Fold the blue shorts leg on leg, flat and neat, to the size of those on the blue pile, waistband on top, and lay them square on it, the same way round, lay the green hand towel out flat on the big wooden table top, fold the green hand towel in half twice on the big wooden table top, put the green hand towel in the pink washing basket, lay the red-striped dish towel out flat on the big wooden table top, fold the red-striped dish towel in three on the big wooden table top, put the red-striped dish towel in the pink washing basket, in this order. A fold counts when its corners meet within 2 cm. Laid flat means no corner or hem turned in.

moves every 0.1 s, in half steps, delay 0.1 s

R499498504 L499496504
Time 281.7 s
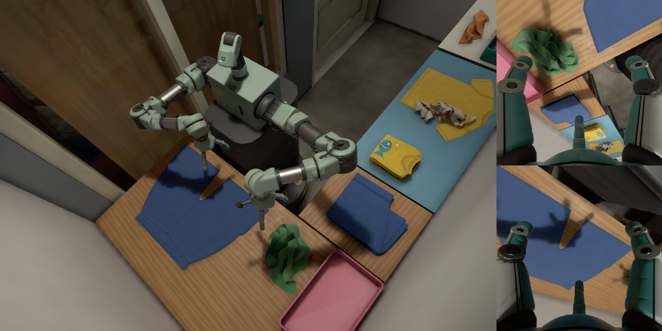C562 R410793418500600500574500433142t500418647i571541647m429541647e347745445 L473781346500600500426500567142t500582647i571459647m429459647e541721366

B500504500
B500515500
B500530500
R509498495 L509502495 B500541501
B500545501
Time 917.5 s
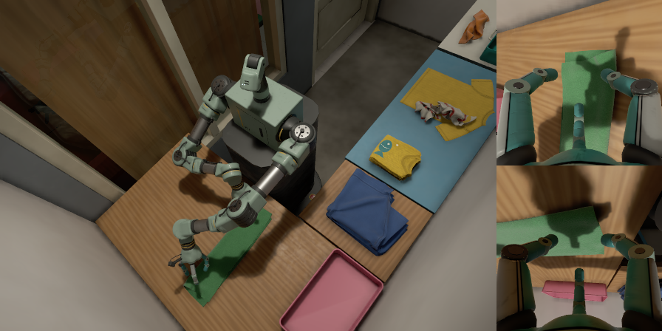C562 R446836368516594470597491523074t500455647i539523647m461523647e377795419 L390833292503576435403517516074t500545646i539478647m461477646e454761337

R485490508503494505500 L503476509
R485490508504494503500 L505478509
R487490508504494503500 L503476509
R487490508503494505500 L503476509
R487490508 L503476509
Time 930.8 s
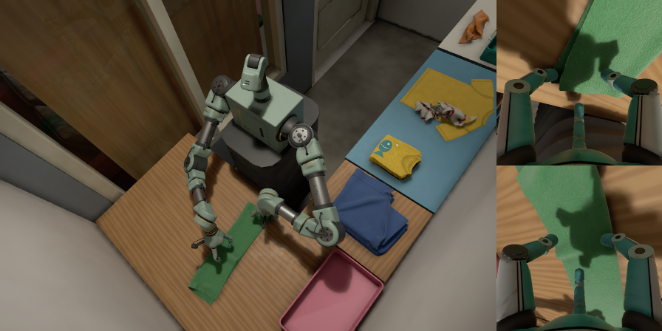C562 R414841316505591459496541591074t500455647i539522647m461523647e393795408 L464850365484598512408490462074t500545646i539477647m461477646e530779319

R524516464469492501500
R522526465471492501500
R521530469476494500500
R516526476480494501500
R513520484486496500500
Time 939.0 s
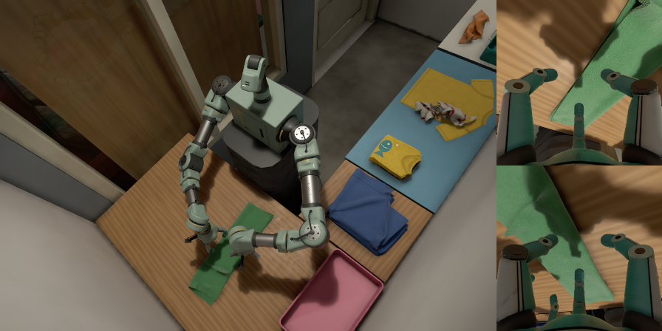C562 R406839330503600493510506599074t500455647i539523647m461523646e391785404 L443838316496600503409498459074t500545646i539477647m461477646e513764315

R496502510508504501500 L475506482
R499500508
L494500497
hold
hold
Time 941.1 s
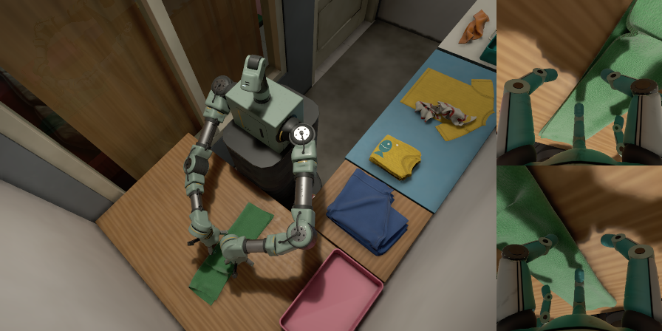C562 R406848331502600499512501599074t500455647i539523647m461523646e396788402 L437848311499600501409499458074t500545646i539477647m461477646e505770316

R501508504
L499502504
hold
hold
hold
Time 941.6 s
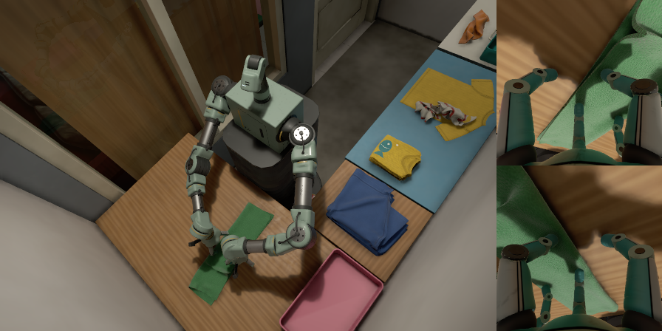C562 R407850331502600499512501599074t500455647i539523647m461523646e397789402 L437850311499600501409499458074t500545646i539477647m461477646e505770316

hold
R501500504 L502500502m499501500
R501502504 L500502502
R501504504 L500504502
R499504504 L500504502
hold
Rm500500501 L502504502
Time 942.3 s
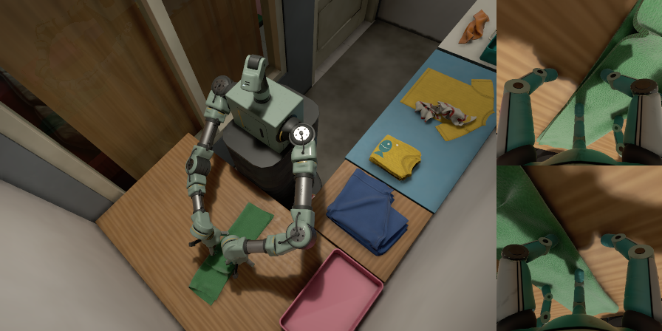C562 R407851331502600499512501599074t500455647i539523647m461523646e398789402 L437851311498600501409499459074t500545646i539477647m461477646e505771316

R501502504 Lm500500501
Rt500499500
hold
R499502504
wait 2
Rt500504500i496498500m504498500 Lt500496500i496502500m504503500
R501502504t500505500i496497500m505498500 L499504504t500495500i496503500
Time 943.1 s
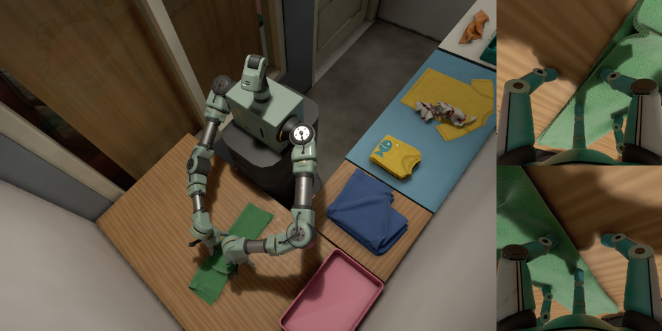C562 R407851330502600499512501599073t500456647i539523647m461522647e398789401 L437851311498600501409499459074t500545646i539477647m461477647e505771316

Rt500505500i496497500 Li496503500
R503502505t500505500i496497500m505498500 L499504504t500495500i496503500m504503500
R502502502t500505500i495498500m504497500 L499504504t500495500i496502500m504503500
R502504502t500505500i495498500m504497500 L499504504i495502500m504503500
R502504502500500500500t500505500i495498500m504497500 L499504504t500495500i495502500m504503500
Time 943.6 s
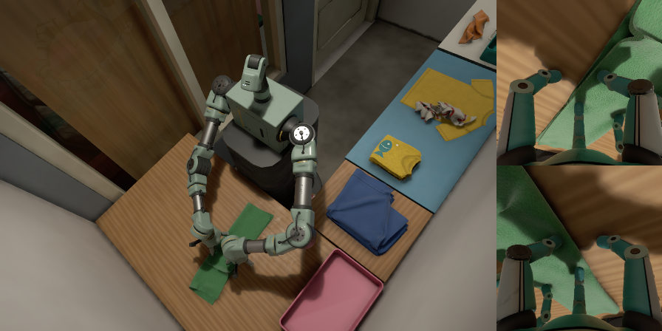C562 R407851330502600499512501599061t500462647i532519647m466520647e398789401 L437851312498600501409499459063t500539646i533481647m465479647e505771316

R504502503t500505500i496497500m504497500 L499504504500500500500t500495500i496503500m504503500
Rt500505500i496497500m504497500 L499504506t500495500i496503500m504503500
R504504503498500498500t500505500i496497500m504497500 L499504506t500495500i496503500m500501500
Rt500505500i495497500m504497500 L499504506500500500500t500495500i495502500
Rt500505500i495497500m504497500 L497504504502500502500t500495500i495502500
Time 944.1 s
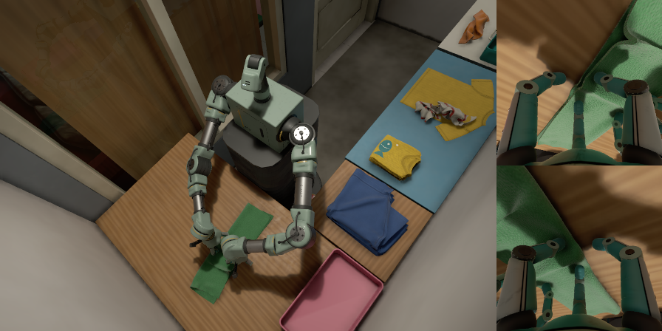C562 R408851330504600498512502599049t500468647i526515647m469519647e398789401 L436851312497600502409498459052t500533647i526485647m467479646e505771316

R501504504498500498500t500505500i495497500m504497500 Lt500495500i496502500
R502504502t500505500i495497500m504497500 L499504504502500502500t500495500i496503500
R504504503498500498500t500505500i495497500m504497500 L499504506502500502500t500495500i496503500
R504502503498502498500t500505500i495497500m504496500 Lt500495500i496503500
R503504505498500498500t500505500i495497500m504496500 L499504506504500503500t500495500i495503500
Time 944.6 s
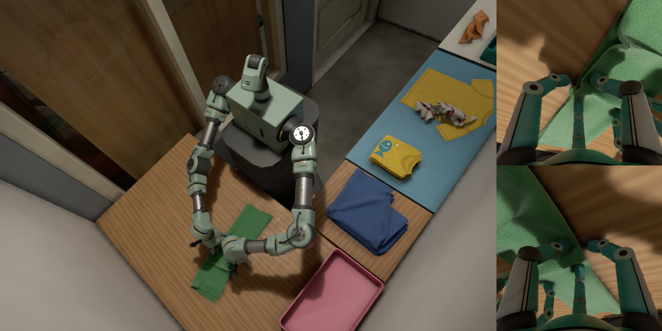C562 R408851329505600496512503599036t500475647i519511647m474517647e398790402 L435851312495600503409496459043t500527647i520488647m467479646e506772316

R501504504499500496500t500505500i495497500m504496500 Lt500495500i495502500
R501504504497500495500t500505500i495497500m504496500 L499504508504498503500t500495500i495502500
R502504502t500505500i495497500 L499504508504500503500t500495500i495503500
R501504504497500495500t500505500i495497500m504496500 L499504508504500503500t500495500i495503500
R504504503497500495500t500506500i494497500m504496500 L499504506504500503500t500495500i495503500
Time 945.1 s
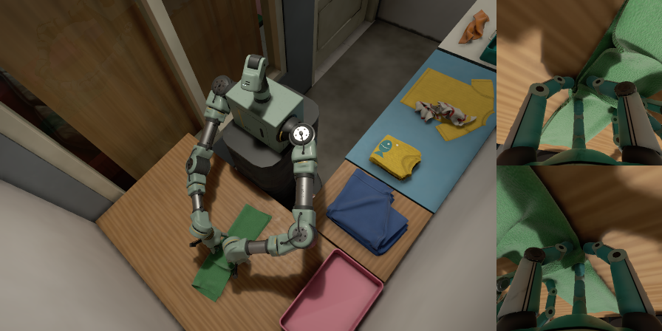C562 R409851329508600494512505599025t500481647i513507647m477514647e397791403 L435851312492600505409495458034t500520646i514492647m467480646e507773317

R503504505497500495500t500506500i494497499m504496500 L499504506504500503500t500495500i495503499
Rt500501500i493496499m505496500 Lt500495500i495503499
Rt500499499i493495498m505496499 Lt500495500i495503499
Ri493495498m505496499 L503504505500500500500t500495500i496503500
Ri492494498m506496499 L503504505t500495500i496503500
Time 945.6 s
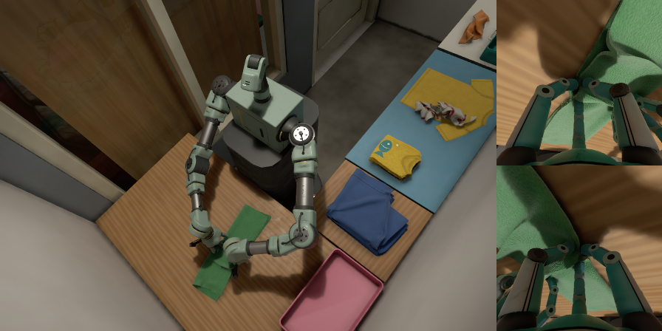C562 R409851329510599492512506599017t500481647i508505648m481511647e396791404 L434851313490599507409494458025t500514647i508495647m467480646e507773317

Rm501499500 Lt500500499i495503500
R499504504i496497498m501499500 Lt500500499i494503499
Rt500512495i485491489m514492493 Li493504499
Rt500522489i474484477m526485483 Li496502498m500501500
R499504504t500528484i468481468m533481476 L501504504t500489495i485509489m514508496
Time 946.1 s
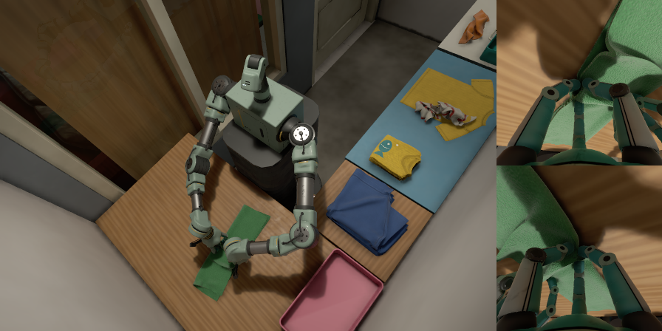C562 R409852329510599493512506599010t500483646i503502647m484508646e396791403 L435851313490599507409494458024t500515646i506497648m467481646e508773317

Lt500479488i474515477m527516489
Rm530483477 Lt500473483i467519468m534519483
Rm530483477 Lm524514487
Li473521472
Lt500479487
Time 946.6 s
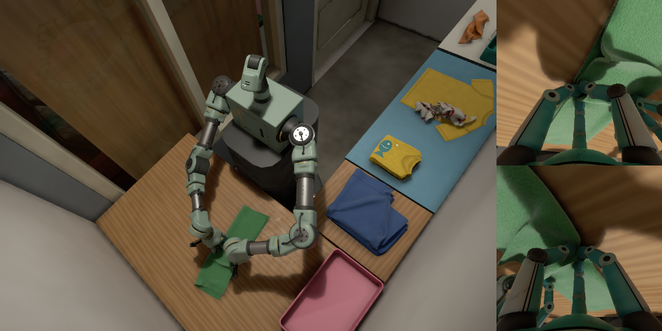C562 R409852329510599492512506599008t500484646i503502646m485508645e396791403 L434852313490599507409494458005t500506642i497497644m481491641e508774317

Li475520473
hold
R499502506 Lt500481488i475520473m522509489
R499500506 L499498504
R499498506 L499494504
R499494506 L499492504t500480487i475521472
R499490506 L500488502m523510488
R499488506 L500486502i474521472
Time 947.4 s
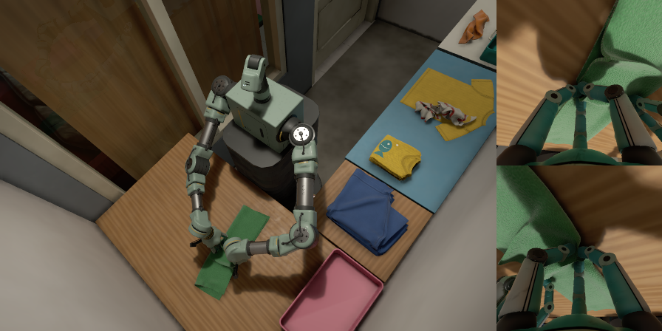C562 R409851329510599493512506599008t500484646i503502646m485508645e396791404 L435852313490599507409494458006t500505643i495497644m480492642e508773317

R501486504t500525485 L500486502
R501486504 L500486502t500479486i474521471m524510488
R501486504 L500486502
L500488502
R501492504 Lm525510487
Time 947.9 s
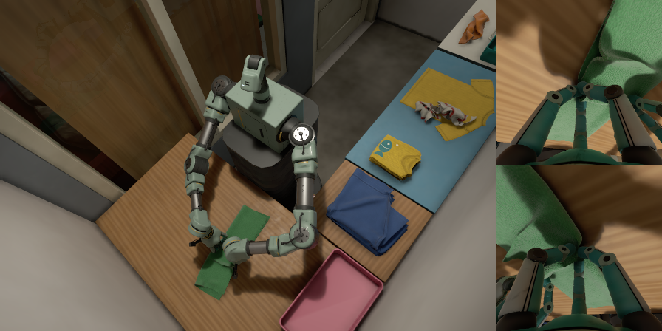C562 R409849329510599493512506599008t500485646i503502646m485508645e395791404 L434849313490599507409494458006t500505643i495497645m479492642e508772316

R501494504
hold
hold
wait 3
R499492504 L502492502
R499488504 L502488502
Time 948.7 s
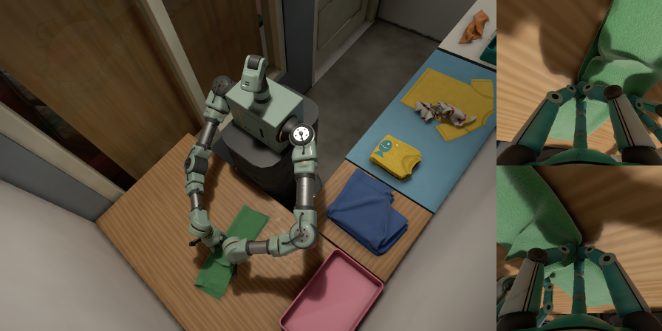C562 R409849329510599493512506599008t500485646i503502646m485508645e395790404 L434849313490599507409494458006t500504643i495497645m479492642e508772316

R501482506 L500482502
R501478506 L499478504
R501476506 L500476502
R501476504 L500474502
R501476504 L500476502
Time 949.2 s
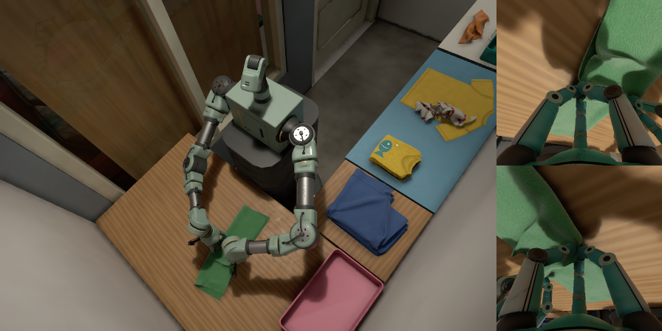C562 R409845329510599493512506599008t500485646i503502646m485508645e393789404 L434845312490599507409494458006t500504643i495497645m479492642e508769316

R501474504 L500476502
R501474506 L500476502
R501474504 L500474502
R501476504 L500474502
R501476504 L500476502
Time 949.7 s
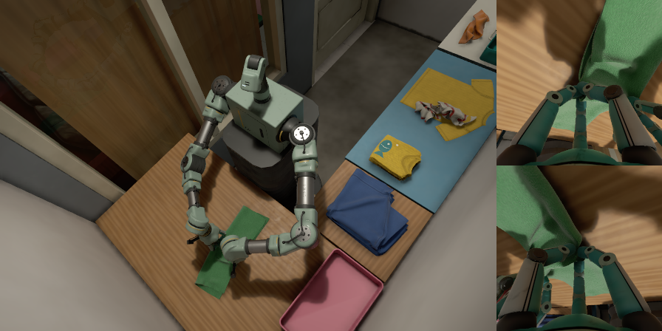C562 R410840329510599493512506599008t500485646i503502646m485508645e392787403 L434840312490599507409494458006t500504643i495496645m479492642e509767315

R501478504 L500480502
R501482504 L500484502
hold
hold
hold
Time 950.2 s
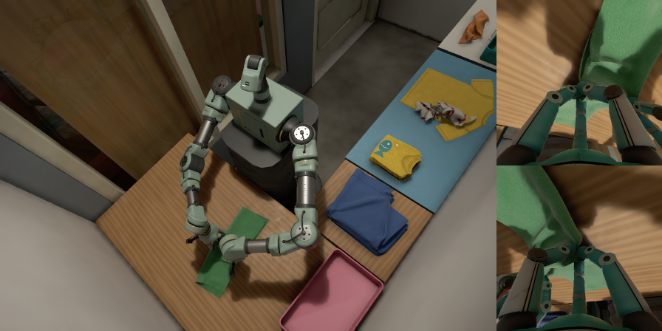C562 R410838329510599493512506599008t500485646i503502646m485508645e391786403 L434838312490599507409494458006t500504643i495496645m479492642e509765315

L501496504
hold
hold
L500496502
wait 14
R499490506 L499492504
R501484506 L499484504
R501472506500502500500 L499474504
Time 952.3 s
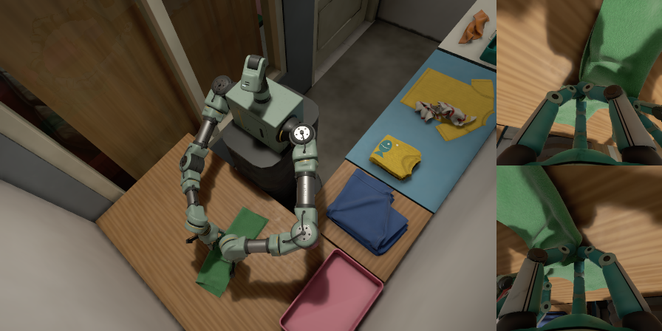C562 R410837330510599493512506599008t500485646i503502646m486508645e391785403 L434837312490599507409494458006t500504643i495496645m479492642e509765315

R501466506 L502466502500502500500
R501456506500504500500 L502458502
R501452506 L502452502500504500500
R505448507500504500500 L499450504
R505448509 L499448504500504500500
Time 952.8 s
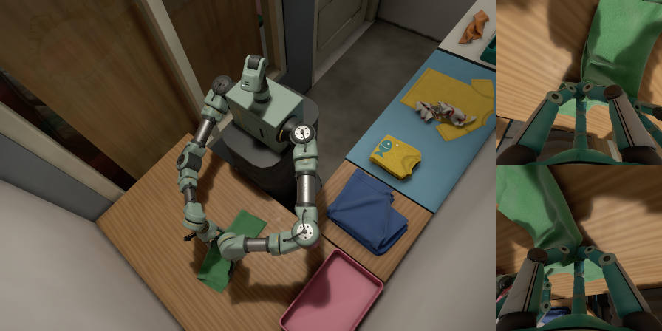C562 R410830330510599493514506599008t500485646i503502646m486508645e389782403 L434829312490599507409494460006t500504643i495496645m479492642e509761315

R505448509500504498500 L499448504
R503450509 L500448502
R503448509 L500450502500502500500
R503448509500502500500 L499448504500504500500
R503448509500504500500 L499448504
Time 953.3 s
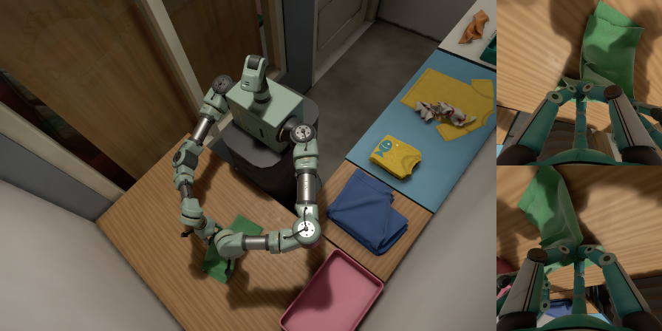C562 R411818331510599493516506599008t500485646i503502646m486508645e387774402 L434818312490599507408494462006t500504643i495496645m479492642e510754315

R503450509500504500500 L501448504500504500500
R503450509500504500500 L501450504
R505448509500504500500 L501450504500504498500
R505448509 L499448504
R502448511500504500500 L499448504500504500500
